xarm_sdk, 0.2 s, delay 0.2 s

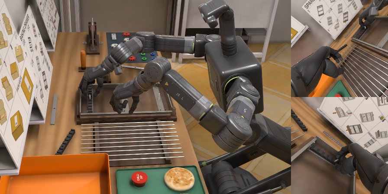R 664 0 881, 13 -1 -99, 99 5 13, 20, tips 14 29 124, 24 64 125, 6 65 125, -10 43 56, -22 42 51. L 541 303 1004, 1 -4 -100, -94 35 -2, 24, tips 15 -27 124, 24 -66 125, 6 -66 125, -10 -40 66, -21 -39 59. Base. Camera 639 1454 1803, -12 -83 -54, -99 11 5
right.set_servo_cartesian([664.3, -0.2, 880.9, 172.8, 1.1, 92.5])
right.set_gripper_position(176)
right.move_thumb(14.5, 29.2, 124.3)
right.move_index(23.9, 63.5, 125.0)
right.move_middle(5.7, 64.7, 125.4)
right.move_ring(-10.3, 43.0, 55.9)
right.move_little(-22.1, 42.0, 50.7)
left.set_servo_cartesian([541.0, 303.3, 1004.4, -178.8, -2.1, -110.5])
left.set_gripper_position(210)
left.move_thumb(14.9, -27.4, 124.4)
left.move_index(23.6, -66.3, 125.2)
left.move_middle(5.8, -65.9, 125.4)
left.move_ring(-10.0, -40.4, 65.7)
left.move_little(-20.9, -39.0, 59.5)
base.move(0.0, 0.0, 0.0)

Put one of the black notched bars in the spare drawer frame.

right.set_servo_cartesian([621.7, -72.1, 908.6, 174.7, 1.7, 102.5])
right.set_gripper_position(181)
right.move_thumb(14.6, 29.2, 124.3)
right.move_index(23.9, 64.5, 125.0)
right.move_middle(6.7, 65.0, 125.4)
right.move_ring(-10.3, 40.8, 62.2)
right.move_little(-21.1, 39.7, 54.8)
left.set_servo_cartesian([625.6, 296.3, 958.5, -179.3, -1.3, -109.8])
left.set_gripper_position(208)
left.move_thumb(15.1, -27.4, 124.4)
left.move_index(23.6, -66.1, 125.2)
left.move_middle(5.8, -66.1, 125.4)
left.move_ring(-10.1, -40.4, 65.4)
left.move_little(-21.1, -39.2, 59.5)
base.move(0.0, -0.1, 0.0)
